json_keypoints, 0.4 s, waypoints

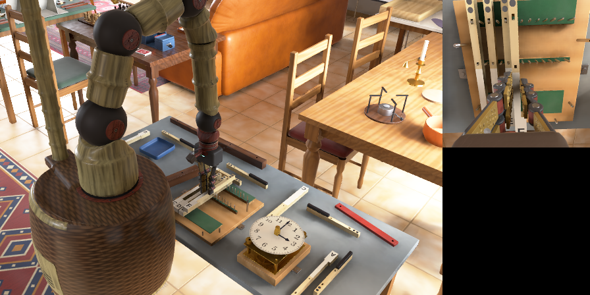R 413 41 88, 0 -1 -100, 15 -99 1, 11. Base. Camera -385 -969 1095, 54 64 -54, 77 -64 2
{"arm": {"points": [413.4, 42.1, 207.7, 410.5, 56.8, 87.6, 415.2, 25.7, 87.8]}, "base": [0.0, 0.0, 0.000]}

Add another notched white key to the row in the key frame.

{"arm": {"points": [413.2, 42.1, 198.1, 411.2, 51.2, 78.0, 414.3, 31.3, 78.1]}, "base": [0.1, 0.0, 0.000]}
